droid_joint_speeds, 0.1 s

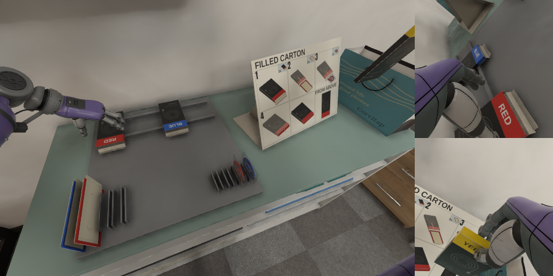R joints 120 97 -56 74 100 -77 -23, 408 -621 381, 24 0 -97, 97 1 24, 8, tips 15 35 124, 24 58 125, 6 59 125, -10 43 56. L joints 95 36 -63 61 100 -70 -79, 631 175 94, 22 0 -97, 0 100 0, 96, tips 15 11 123, 24 -104 125, 7 -104 125, -10 -40 66. Torso joints 411. Base. Head -19 49. Camera 167 -25 488, 62 -21 -76, -32 -95 0

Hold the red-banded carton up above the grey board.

[0.00, 0.00, 0.00, 0.00, 0.00, 0.00, 0.00, 1.00, 0.000, 0.000, 0.000, 0.000, 0.000, 0.000, 0.000, 0.000, 0.000, 0.000, 0.000, 0.000, -0.09, -0.06, 0.01, -0.12, -0.02, 0.06, -0.12, 0.00, 0.000, 0.000, 0.000, 0.000, 0.000, 0.000, 0.000, 0.000, 0.000, 0.000, 0.000, 0.000, 0.000, 0.000, 0.000, 0.00, 0.00, 0.00]
